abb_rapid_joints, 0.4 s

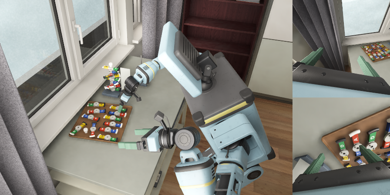R joints 77 78 -68 111 -124 67 -112, 473 -463 49, 30 -16 -94, 47 88 0, 110. L joints 87 60 -10 139 -109 80 15, 467 247 474, 84 -42 -33, -52 -78 -34, 110. Torso joints 376. Base. Camera 494 882 1140, -10 -79 -61, -99 13 0
T_ROB_R: MoveAbsJ [77.1,77.6,-67.6,111.5,-124.1,67.5,-111.8], vmax, fine, tool0;
T_ROB_R: g_MoveTo 110.0;
T_ROB_L: MoveAbsJ [86.5,60.0,-10.5,138.5,-108.8,80.0,14.7], vmax, fine, tool0;
T_ROB_L: g_MoveTo 110.0;
Set_torso [375.9];
Set_base [0.0,0.0,0.0];

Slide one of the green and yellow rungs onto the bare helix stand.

T_ROB_R: g_MoveTo 60.1;
